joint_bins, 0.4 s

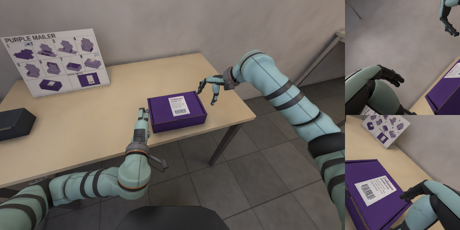R joints 57 48 -28 101 95 -90 46, 553 -138 956, -11 19 -98, 84 54 1, 68, tips 12 -2 104, 18 77 107, 4 81 105. L joints 35 34 -62 137 -11 -113 107, 439 92 936, 77 4 -64, -64 -4 -77, 70, tips 13 2 105, 17 -80 106, 3 -81 105. Torso joints 213. Base. Head 0 42. Camera 159 -2 1329, 62 0 -78, 0 -100 0

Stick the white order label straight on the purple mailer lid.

139 88 103 110 73 144 144 216 128 128 128 128 128 128 128 128 128 128 128 128 128 128 128 128 219 128 128 128 128 128 128 128 128 128 128 128 128 128 128 128
